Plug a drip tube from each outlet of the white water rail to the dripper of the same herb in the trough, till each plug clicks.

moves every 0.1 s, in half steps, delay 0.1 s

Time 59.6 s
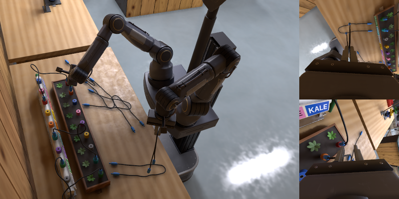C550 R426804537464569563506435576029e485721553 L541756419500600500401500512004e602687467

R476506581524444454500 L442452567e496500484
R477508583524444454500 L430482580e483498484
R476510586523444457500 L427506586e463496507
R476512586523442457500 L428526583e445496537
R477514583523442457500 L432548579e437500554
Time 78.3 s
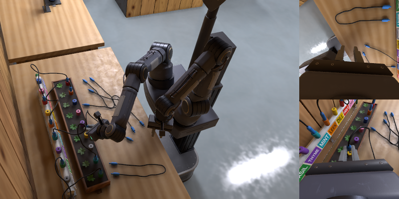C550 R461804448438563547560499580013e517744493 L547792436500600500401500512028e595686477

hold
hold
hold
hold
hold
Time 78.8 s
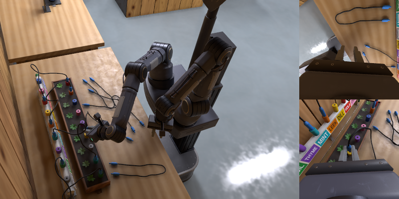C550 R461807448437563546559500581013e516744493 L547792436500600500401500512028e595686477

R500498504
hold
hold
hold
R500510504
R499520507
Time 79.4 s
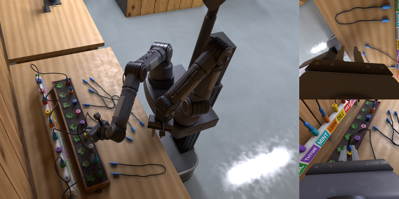C550 R461807448437563546559500581013e516743493 L547792436500600500401500512028e595686477

R498524505500498500500
R499520503
R503520501
R503524501497500499500
R503530501496500496500
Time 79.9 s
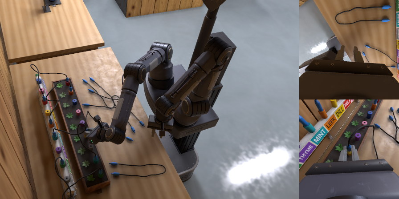C550 R460812449437563545558500581013e515746493 L547792436500600500401500512028e595686477

R503540501496500493500
R504546500496500491500
R506552499494498487500
R506544499
hold
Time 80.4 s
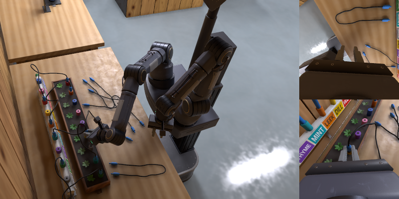C550 R461815449437563545559501581013e515748492 L547792436499600500401499512028e595686476

R504532500498498492500
R503518501500498496500
R501506502501498497500
R502498504502498499500
R502496504
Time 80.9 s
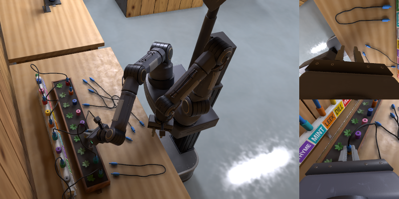C550 R461815449437563545558501581013e515747492 L547792436500600500401500512028e595686476

hold
hold
hold
R501498502500500500516e506500499
Re508500498
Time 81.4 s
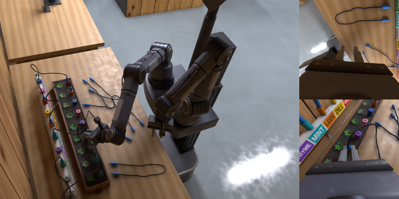C550 R461815449437563545558500582013e515747493 L547792436500600500401500512028e595686477

hold
R503498501
R504496500
R508492498
R517478494
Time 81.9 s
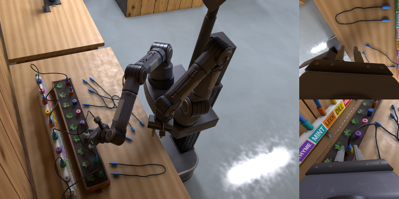C550 R461814448437563545558500581029e516747492 L547792436500600500401500512028e595686477

R532466488498500496500
R549460487487498479500
R561460492478498460500
R573468503472498445500
R585482513466498437500
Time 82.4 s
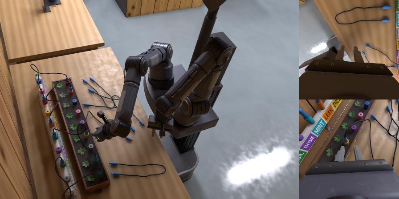C550 R471806445447576538557498582029e516737496 L547792436500600500401500512028e595686477

R591496521462498434500
R594510527462496434500
R595522529462496434500
R595528529462496434500
R589538527460496433500e399548598
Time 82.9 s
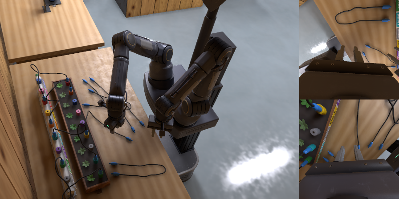C550 R498807451507600502551495586029e499722521 L547792436500600500401500512028e595686477

R578544521460498437500e389594596
R559544515462498443500e400622586
R540540509468498454500e428622565
R525538505478500471500e457592539
R515534504489500483500
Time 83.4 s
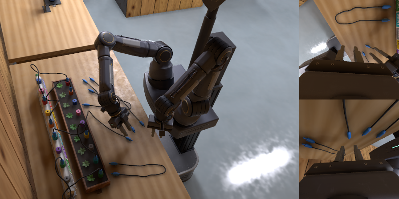C550 R514819454553580472547500588029e475745543 L547792436500600500401500512028e596686477

R507520501
hold
R501502502
hold
hold
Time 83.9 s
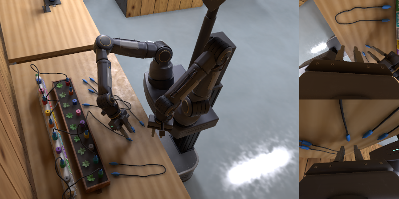C550 R516822455557577470547500588029e472753546 L547792436500600500401500512028e595686477

hold
hold
R502500499
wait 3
R501516502
R501532502
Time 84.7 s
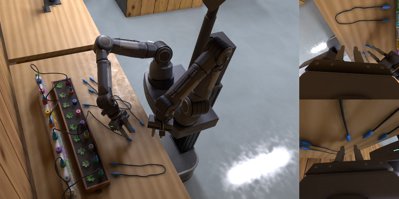C550 R516823454557577470547500588029e472753545 L547792436500600500401500512028e595686477

R501538502
R501536502498500501500
R501524502
R500514500
R500508500500500500500
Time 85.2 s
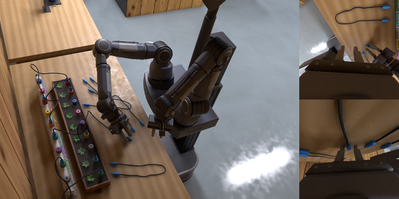C550 R516832454557576470547501589029e471758544 L547792436500600500401500512028e595686477

hold
hold
R501500502500500500471
hold
hold
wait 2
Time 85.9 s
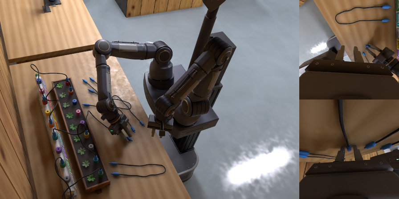C550 R516832454557576470546500589020e471759544 L547792436500600500401500512028e595686477

R502500499
hold
hold
R498478501502500504500
R494454501504500509500
R479432504512500523500
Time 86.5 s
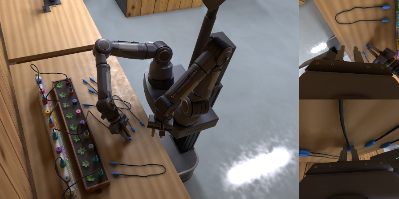C550 R515829454556578471547500589013e471758544 L547792436500600500401500512028e595686477

R465418506520500539500
R442412509525498555500
R422412510526498565500
R408416513520494571500
R397420514514486572500
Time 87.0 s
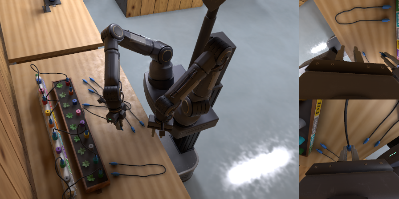C550 R500807456515598488545504589013e484728538 L547792436500600500401500512028e595686477

R386428514514480572500
R380436515514478572500
R374444516517476570500
R370450518520474566500
R368458517522472565500
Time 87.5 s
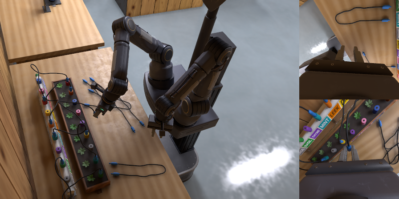C550 R468790460453588499520512597013e497713536 L547792436500600500401500512028e595686477

R368466517522470561500
R372476517517468543500
R377486517510468524500
R381496517504466512500
R383506516502464504500
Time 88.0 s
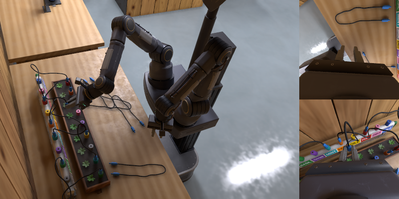C550 R433782465424564491489500599013e497713538 L547792436500600500401500512028e595686477

R403518515500464500500
R421530513500466500500
R450536507500474500500
R475536504500482500500
R492520502
